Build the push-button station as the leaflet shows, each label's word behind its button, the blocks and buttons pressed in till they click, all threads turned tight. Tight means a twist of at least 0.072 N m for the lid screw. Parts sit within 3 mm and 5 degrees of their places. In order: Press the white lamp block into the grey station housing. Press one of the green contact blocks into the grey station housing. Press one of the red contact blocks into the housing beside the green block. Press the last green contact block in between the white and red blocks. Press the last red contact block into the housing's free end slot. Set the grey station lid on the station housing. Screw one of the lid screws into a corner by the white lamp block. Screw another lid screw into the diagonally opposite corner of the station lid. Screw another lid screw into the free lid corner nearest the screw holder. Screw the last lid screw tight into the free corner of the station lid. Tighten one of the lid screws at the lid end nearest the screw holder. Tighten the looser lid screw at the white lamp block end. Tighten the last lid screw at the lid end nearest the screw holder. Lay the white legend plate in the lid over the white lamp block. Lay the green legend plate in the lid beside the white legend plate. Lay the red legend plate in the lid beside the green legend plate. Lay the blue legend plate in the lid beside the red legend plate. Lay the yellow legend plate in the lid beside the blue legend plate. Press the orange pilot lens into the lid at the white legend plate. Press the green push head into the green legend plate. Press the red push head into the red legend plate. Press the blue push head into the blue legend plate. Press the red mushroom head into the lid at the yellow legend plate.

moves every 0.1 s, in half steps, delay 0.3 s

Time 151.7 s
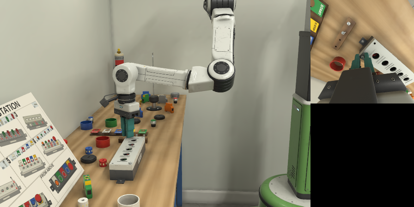C514 R471603541500600500586500450016e557549542

R500498500500394500500e498502502
R500498500500394500500e498504506
R500500502500394500500
R500500500500400500484
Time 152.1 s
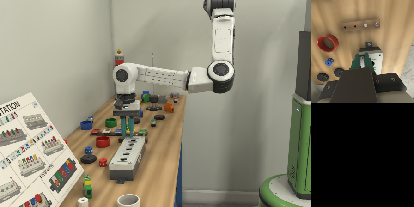C514 R471603541500600500596500527016e557549543

R500500500500430500500
R502500500500464500500
hold
hold
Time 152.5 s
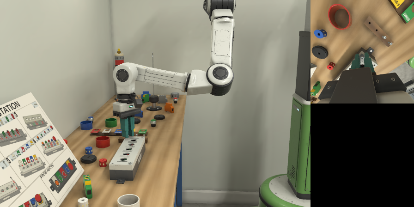C514 R471603541500600500561500579016e556554549

hold
hold
hold
hold
